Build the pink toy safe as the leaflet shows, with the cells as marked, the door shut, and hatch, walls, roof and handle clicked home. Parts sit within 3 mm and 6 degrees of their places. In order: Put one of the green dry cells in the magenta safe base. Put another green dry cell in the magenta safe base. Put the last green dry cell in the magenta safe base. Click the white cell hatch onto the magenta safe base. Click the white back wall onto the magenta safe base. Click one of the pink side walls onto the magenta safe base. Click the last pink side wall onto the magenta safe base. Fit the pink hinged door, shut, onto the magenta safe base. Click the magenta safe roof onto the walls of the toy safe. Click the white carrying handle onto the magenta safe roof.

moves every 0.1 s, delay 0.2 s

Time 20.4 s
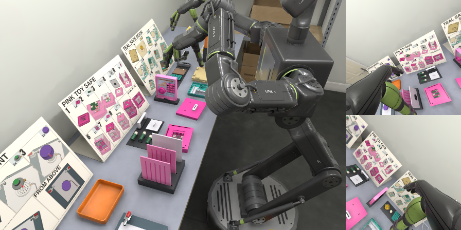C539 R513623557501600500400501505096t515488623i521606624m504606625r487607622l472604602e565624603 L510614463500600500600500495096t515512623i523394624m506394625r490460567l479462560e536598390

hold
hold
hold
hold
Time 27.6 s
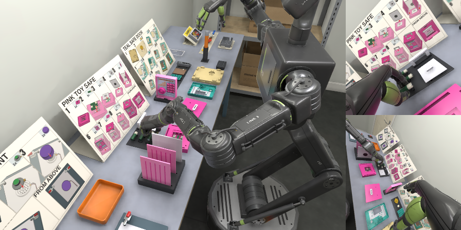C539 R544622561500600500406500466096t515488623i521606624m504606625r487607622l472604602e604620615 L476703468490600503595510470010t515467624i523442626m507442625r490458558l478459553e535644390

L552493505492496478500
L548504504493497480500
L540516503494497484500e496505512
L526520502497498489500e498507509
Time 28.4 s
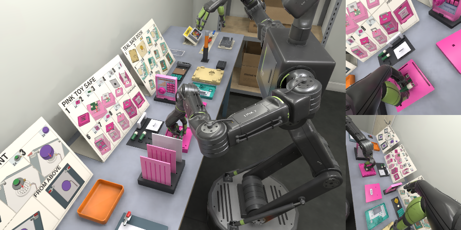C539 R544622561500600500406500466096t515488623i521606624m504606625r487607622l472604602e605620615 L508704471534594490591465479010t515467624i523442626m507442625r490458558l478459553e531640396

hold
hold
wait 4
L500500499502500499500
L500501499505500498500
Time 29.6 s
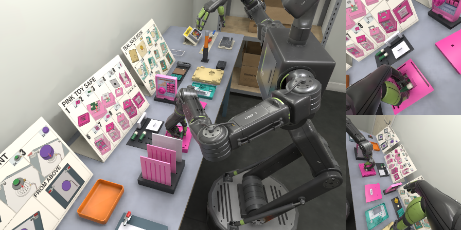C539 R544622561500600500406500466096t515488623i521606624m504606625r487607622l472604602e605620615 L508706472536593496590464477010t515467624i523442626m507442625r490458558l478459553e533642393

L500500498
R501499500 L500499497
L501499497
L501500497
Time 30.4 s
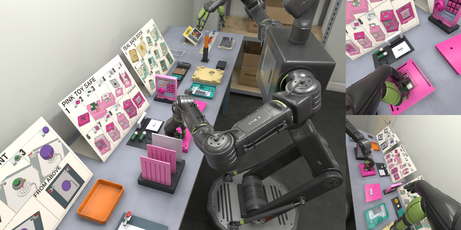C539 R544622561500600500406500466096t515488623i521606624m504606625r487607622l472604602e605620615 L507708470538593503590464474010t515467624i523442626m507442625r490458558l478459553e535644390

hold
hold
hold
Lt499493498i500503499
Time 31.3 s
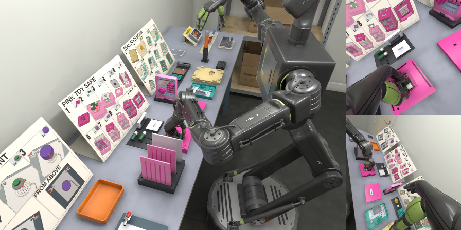C539 R544622561500600500406500466096t515488623i521606624m504606625r487607622l472604602e605620615 L507708470536593496590464476011t515467624i524442626m507442625r490458558l478459553e534644393

Lm500496500
Lt500501500i500496500m500496500r500500501l500500501
Lt500499500r500501504l501502503
Li500499500r500501504l501502503
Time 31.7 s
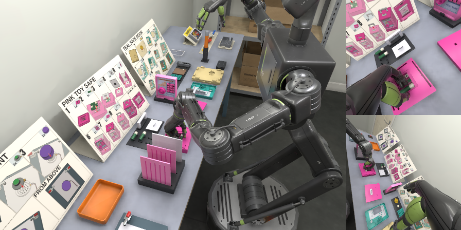C539 R544622561500600500406500466096t515488623i521606624m504606625r487607622l472604602e605620615 L507708470536593496590464476018t515471624i523438626m507438625r490458558l478459553e534644392

Lr500500503l501502503
Lr500500502l500500502
L501497500499500500500r500500502
L503492501497500501500m499499500
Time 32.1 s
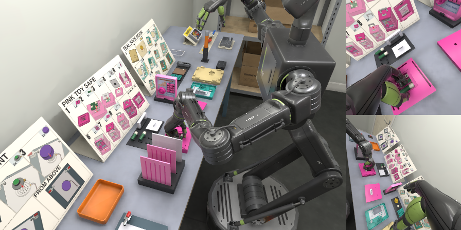C539 R544622561500600500406500466096t515488623i521606624m504606625r487607622l472604602e605620615 L507708470536593496590464476019t515470624i523436626m507437625r490459562l479461556e534644392

L506489501496500501500r500500502l500500501
L511489501497500501500l500500502
L511493499498500500500m500501500r500500502
L508500498
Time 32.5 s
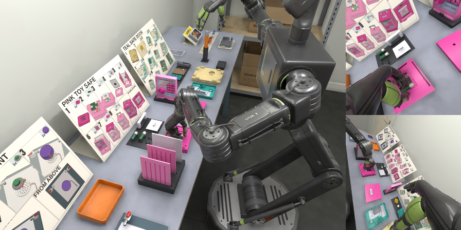C539 R544622561500600500406500466096t515488623i521606624m504606625r487607622l472604602e605620615 L508705471535593493591464478019t515470624i523436626m506436625r490459564l478461558e533642394

L505505498
L502507499l501500500
L501505499
hold
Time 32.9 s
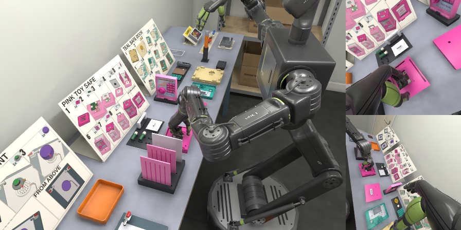C539 R544622561500600500406500466096t515488623i521606624m504606625r487607622l472604602e605620615 L511705470535593491591464478019t515470624i523436626m506437625r490459566l478461559e533642394

hold
hold
L501495499t500501500i501496500m501497500
L500490499i501495500e497491501
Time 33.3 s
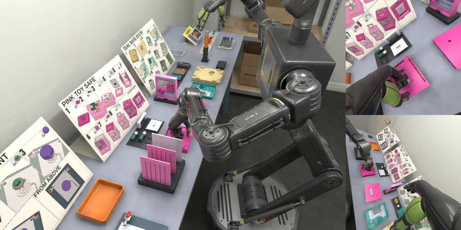C539 R544622561500600500406500466096t515488623i521606624m504606625r487607622l472604602e605620615 L511706471535593491591464478018t515470624i523438625m506437625r490459566l479461559e533643394

L498483500500500501500i500498500m500498500
L496478499500500502500
L485475498501500505500i500501500m500501500
L472476498503501509500
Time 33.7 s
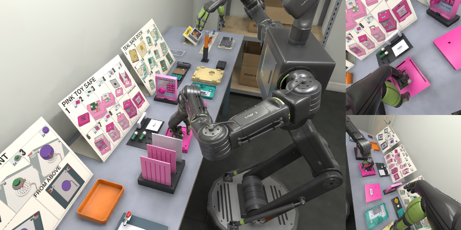C539 R544622561500600500406500466096t515488623i521606624m504606625r487607622l472604602e604620615 L511703471535593491591464478022t515471624i524434625m507434625r490459566l479461559e532640394

L462482497504501512500
L456488496504501514500
L454495496504501515500
L454500496504501515500e501502499
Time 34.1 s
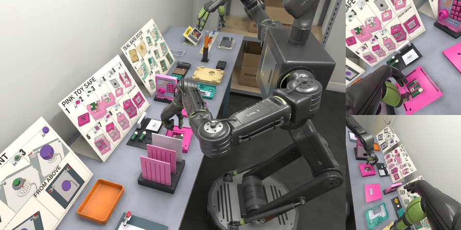C539 R544622561500600500406500466096t515488623i521606624m504606625r487607622l472604602e604620615 L500693470523597494594476477021t515471624i524435625m507435625r490459566l479461559e532636392

L455505496504501515500e501505500
L456508497504501515500e501509502
L464512497504501513500e501514504
L473515497503501510500e502512502
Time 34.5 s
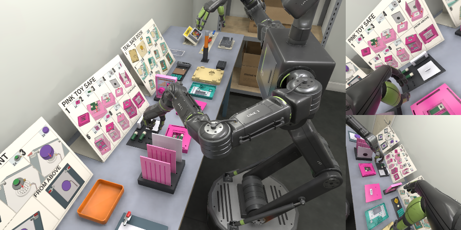C539 R544622561500600500406500466096t515488623i521606624m504606625r487607622l472604602e604620615 L478693468502600499597498474021t515471624i524435625m507435625r490459566l479461559e532637392

L486515498502500506500
L496511500
L501506500501500501500
hold
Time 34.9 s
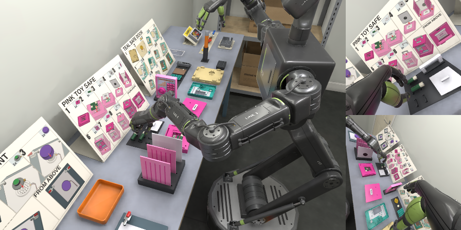C539 R544622561500600500406500466096t515488623i521606624m504606625r487607622l472604602e605620615 L465699467488599502596512474021t515471624i524435625m507435625r490459566l479461559e533641393

hold
hold
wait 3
L501502504500502500500
L500507509500504500500
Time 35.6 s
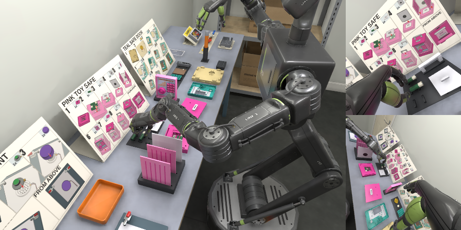C539 R544622561500600500406500466096t515488623i521606624m504606625r487607622l472604602e605620615 L465701468487599503596513474021t515471624i524435625m507435625r490459566l479461559e533643393

L500514513500505500500
L500518513501505501500
L501517509
L501513502
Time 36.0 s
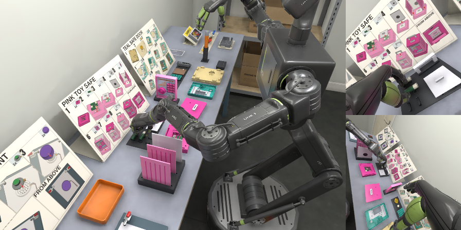C539 R544622561500600500406500466096t515488623i521606624m504606625r487607622l472604602e605620615 L465706472487599504594513468021t515471624i524435625m507435625r490459566l479461559e532644396

L501506500
L501501499500500500500
L501500499
Lt500501500
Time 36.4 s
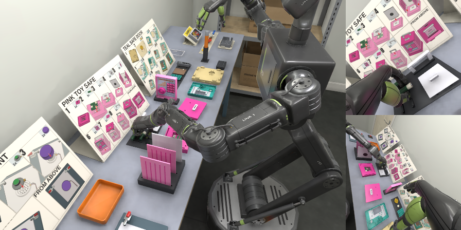C539 R544622561500600500406500466096t515488623i521606624m504606625r487607622l472604602e604620615 L465710474487599505593514467021t515471624i524435625m507436625r490459566l479461559e532648399

Li500504500m500504500
hold
Li500505500m500505500
L501499499i500505500m500505500
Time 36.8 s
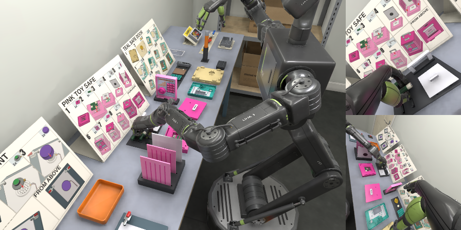C539 R544622561500600500406500466096t515488623i521606624m504606625r487607622l472604602e604620615 L465710474487599505593514467019t515471624i524437625m507438625r490459566l479461559e532648399

Li500505500m500505500
Li499500500m500502500
Lt501495499i499501499m499501499
Lt501492499i499502499m499502499r500500497l500500498
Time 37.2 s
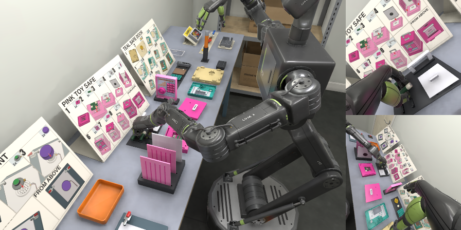C539 R544622561500600500406500466096t515488623i521606624m504606625r487607622l472604602e604620615 L465710474487599505593514467015t515471624i524441626m507442626r490459566l479461559e532648399

Lt501493499i500503499
Li500504499m500503499r500500497l501500497
Lm500504498r500500497
Li499504499l501499498
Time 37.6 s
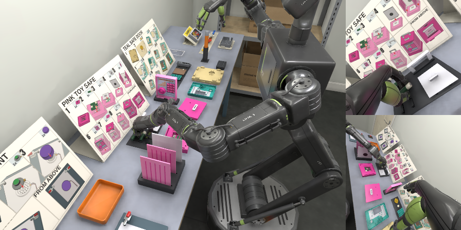C539 R544622561500600500406500466096t515488623i521606624m504606625r487607622l472604602e604620615 L465710474487599505593514467013t515469624i524440625m506442626r490459563l479461557e532648399

Lr500500497l500499498
hold
hold
Lt500494498m500503499r500499498l500499499
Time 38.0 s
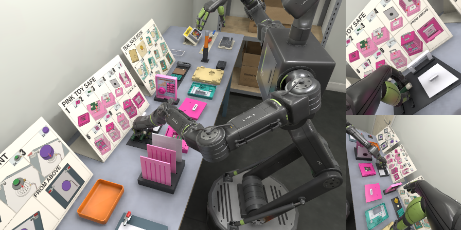C539 R544622561500600500406500466096t515488623i521606624m504606625r487607622l472604602e604620615 L465710474487599505593514467013t515470624i524441625m506442625r490459560l479460555e532648399

L500497498
L500491499
L506483499500500501500
L515475499501499503500t500496499e502491488
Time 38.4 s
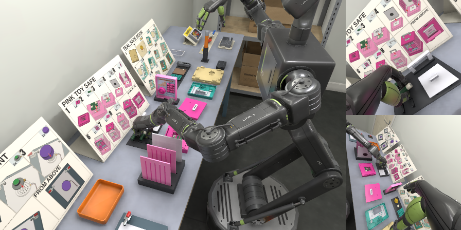C539 R544622561500600500406500466096t515488623i521606624m504606625r487607622l472604602e604620615 L465710474487599504593514467011t515469624i524442625m506443625r490459558l479459553e532648398

L529473498502497506500t500497500i500501500r500500501e506495482
L544477498503496510500e511504480
L554485499503495512500t500496499i500502499e514515483
L558493499503494513500t500494498i500503499m500503499e514521489
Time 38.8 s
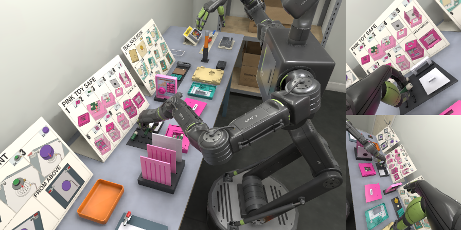C539 R544622561500600500406500466096t515488623i521606624m504606625r487607622l472604602e605620615 L473700474480598506593521470011t515468624i524442625m506443625r490459559l479459553e534645393

L553504499502494512500e513526496
L543515499502496509500m500504499r499499499e512526501
L529520499501497506500t500494499
L514518499
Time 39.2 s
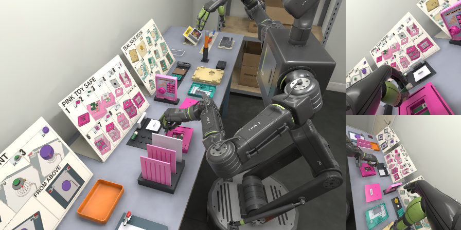C539 R544622561500600500406500466096t515488623i521606624m504606625r487607622l472604602e605620615 L495698474462592507590539478010t515468624i524443625m506443625r490458559l479459553e540653388

L504511500t500496499i499502500m500502499
L501505499r500500501
Lr500501501l500500501
hold
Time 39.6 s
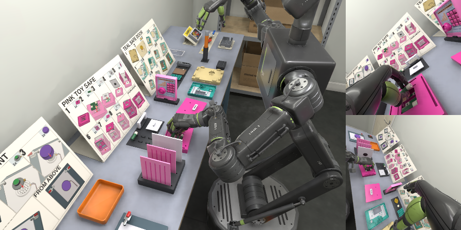C539 R544622561500600500406500466096t515488623i521606624m504606625r487607622l472604602e604620615 L500705474458591506588542480010t514468624i524443625m507443625r490458558l479459553e543660389

L501499499
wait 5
L500500498504500500500
L500502498507501499500
L500503497508501498500
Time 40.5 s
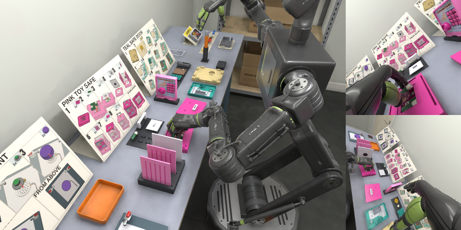C539 R544622561500600500406500466096t515488623i521606624m504606625r487607622l472604602e604620615 L500705474458591506589542480011t514468624i524443626m507443625r490459559l478459554e543660389

L500502497507500499500
L500501497505500500500
L499500497
L499500496
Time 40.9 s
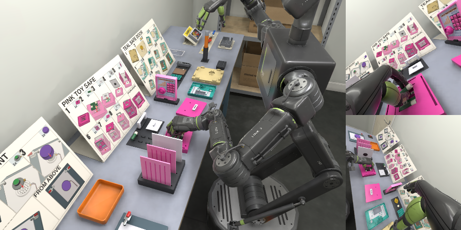C539 R544622561500600500406500466096t515488623i521606624m504606625r487607622l472604602e604620615 L500707473460590516589542484011t514469624i524443626m507444625r490459559l478459554e546661385

L500500497499500500500
L500500498497500500500
L501500500495500501500
L501500500494500502500e493498508
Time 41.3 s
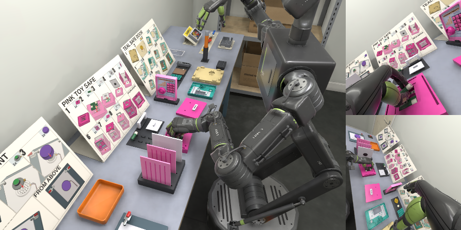C539 R544622561500600500406500466096t515488623i521606624m504606625r487607622l472604602e604620615 L500707472460590517589543485011t515469624i524443626m507444625r490459559l478459554e547661384

L501500500494500502500
L500499500496500501500
L500499499
hold
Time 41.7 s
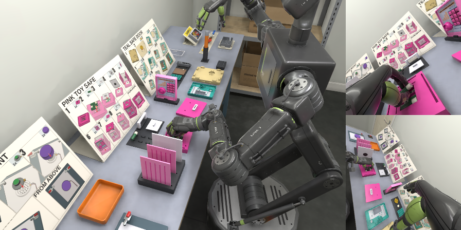C539 R544622561500600500406500466096t515488623i521606624m504606625r487607622l472604602e604620615 L500708472458590509588543481011t515469624i524443626m507444625r490459559l478459554e544661387

hold
L501499499t500496499i500501499
Lt500499500i500501500m500501500
Lt500501500i500499500m500499500
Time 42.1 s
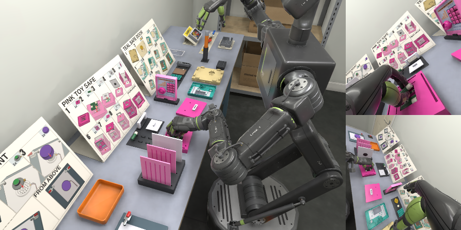C539 R544622561500600500406500466096t515488623i521606624m504606625r487607622l472604602e604620615 L500708472458590508588543480011t515469624i524443626m507444625r490459559l478459554e544661387

Lt500503500i500497500m500497500
Lt500503500i500496500m500496500
Li500495500m500495500r500500501
Lt500499500m500495500r500501503l500501502
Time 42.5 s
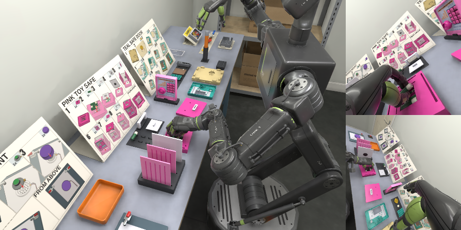C539 R544622561500600500406500466096t515488623i521606624m504606625r487607622l472604602e604620615 L500708472458590508588543480013t515470624i524441626m507443625r490459559l478459554e544661387

Lt500498500r500501505l501501504
L500499498
Ll501501503
L501498498r500500502
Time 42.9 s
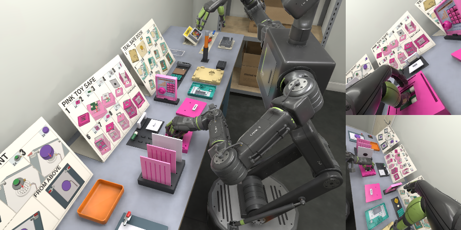C539 R544622561500600500406500466096t515488623i521606624m504606625r487607622l472604602e604620615 L500708472458590508588543480019t515471624i524436626m507437625r490460562l478460556e544661387

L501494499
L500490500501500500500
L496489502
L492490503501500500500
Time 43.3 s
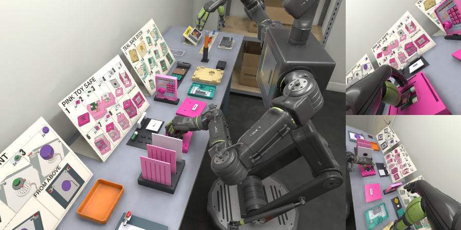C539 R544622561500600500406500466096t515488623i521606624m504606625r487607622l472604602e604620615 L500707472458590508588543480019t515470624i524436626m507436625r490460566l479461559e544660387

L493497502
L496504500
L500506499
L501505499
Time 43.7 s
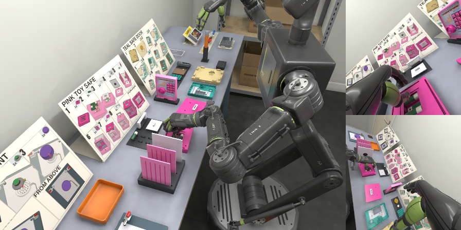C539 R544622561500600500406500466096t515488623i521606624m504606625r487607622l472604602e604620615 L497703473458590509588543481019t515470624i524436626m507436625r490460566l479461559e543659387

L501503499
hold
hold
L501495499t500504501i500499500m500499500
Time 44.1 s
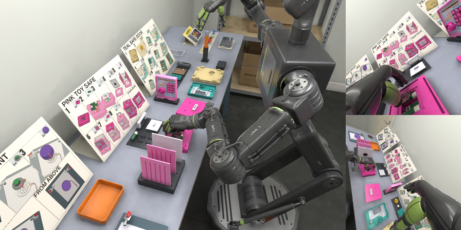C539 R544622561500600500406500466096t515488623i521606624m504606625r487607622l472604602e604620615 L496706473458590509588543481018t515469624i524436626m507436625r490460566l479461559e544660388

L500489499
L497480499500500499500e494487498
L491476498499501498500t501500500e491481498
L476475496498502494500e489474498
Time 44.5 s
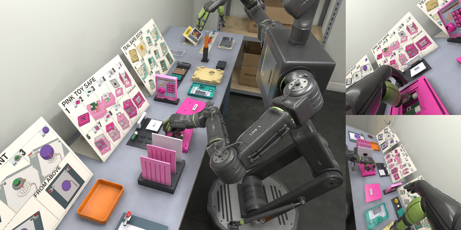C539 R544622561500600500406500466096t515488623i521606624m504606625r487607622l472604602e604620615 L496704473458590509588543481021t515471625i524436626m507436625r490460566l479461559e543659388

L461479495497502489500e486469500
L450484494496503486500
L446492495496503485500
L445498494496503485500
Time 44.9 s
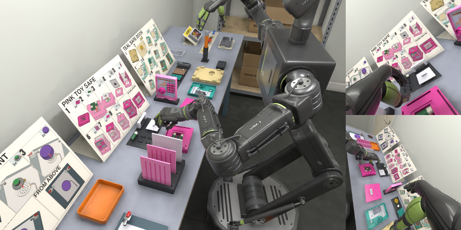C539 R544622561500600500406500466096t515488623i521606624m504606625r487607622l472604602e605620615 L487695472467594507592534478022t515472625i524435626m507435625r490460566l479461559e538649387

L446503494496504486500
L453508495497503488500
L463512496497502491500e488496531
L479514497498501495500e493498521
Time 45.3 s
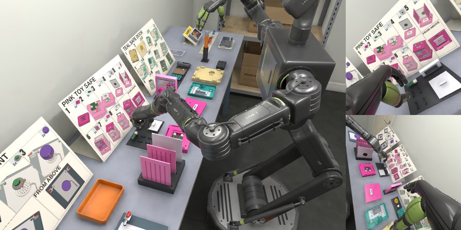C539 R544622561500600500406500466096t515488623i521606624m504606625r487607622l472604602e604620615 L464694469490599503595510472021t515472625i524435626m507435625r490460566l479461559e531639395

L493513498e498503510
hold
L501502498500500500500
hold
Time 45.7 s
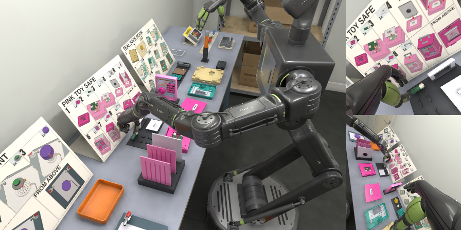C539 R544622561500600500406500466096t515488623i521606624m504606625r487607622l472604602e605620615 L453699469500600501595500470021t515472625i524435626m507435625r490460566l479461559e528639404

hold
hold
hold
hold
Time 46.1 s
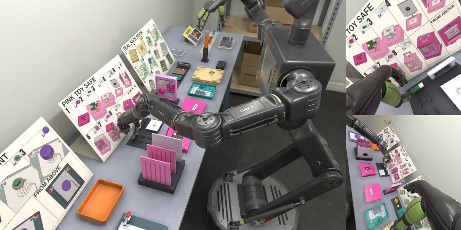C539 R544622561500600500406500466096t515488623i521606624m504606625r487607622l472604602e605620615 L453700468500600500595500470021t515472625i524435626m507435625r490460566l479461559e528639404

L503503503
L505508508
L506515512
L505519513
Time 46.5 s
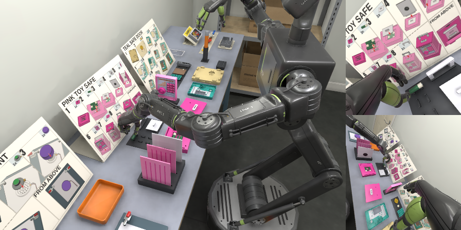C539 R544622561500600500406500466096t515488623i521606624m504606625r487607622l472604602e605620615 L454701470500600500595500470021t515472625i524435626m507435625r490460566l479461559e528639405

L504518508499500500500
L502513502
L501507499
hold
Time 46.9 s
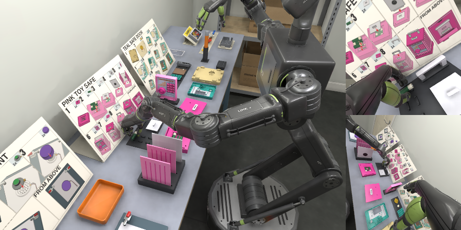C539 R544622561500600500406500466096t515488623i521606624m504606625r487607622l472604602e605620615 L455709474500600499595500470021t515472625i524435626m507435625r490460566l479461559e528644409

hold
hold
Lt500494500i500506500m500505500
hold
Lt500494500i500506500m500505500
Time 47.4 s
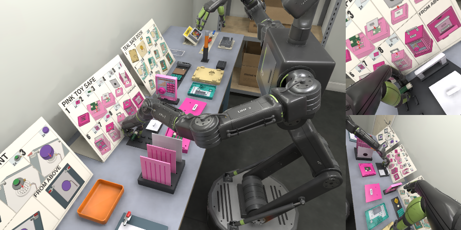C539 R544622561500600500406500466096t515488623i521606624m504606625r487607622l472604602e605620615 L455711474500600499595500470021t515471625i524435626m507435625r490460566l479461559e528645410

Lt500495500i500501499m500505500
Lt500500499m500505500
Lt500495498i499505499m499502499
Lt500493498i499507499r500500497l500499498
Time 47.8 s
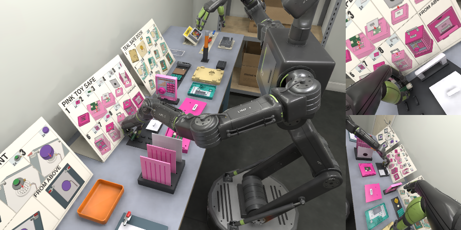C539 R544622561500600500406500466096t515488623i521606624m504606625r487607622l472604602e605620615 L455710474500600499595500470012t515467625i524439626m507441626r490460566l479461559e528645410

Li499506499l500500497
Lr500500497
Lr500500497l501500498
Lm500503498r500499498l501499498
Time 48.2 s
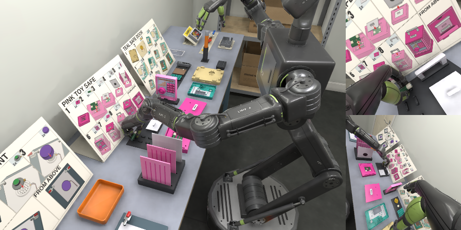C539 R544622561500600500406500466096t515488623i521606624m504606625r487607622l472604602e605620615 L455710474500600499595500470011t515466625i524440626m506441626r490460563l479461557e528645410

Lr500499498
Lr500499498l500499499
L502496500t500493498i499506498l500499498
L502491500r500499498
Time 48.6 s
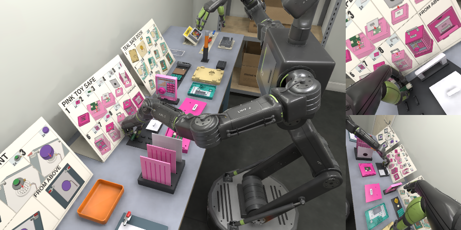C539 R544622561500600500406500466096t515488623i521606624m504606625r487607622l472604602e605620615 L455710474500600499595500470011t515466625i524440626m506441625r490459561l479460555e528645410

L504484499500505500500
L507478498500512500500t500494498i500504499
L512476497500521500500t501495498i500503499m500503499
L516479497500529500500r500500501l500500501
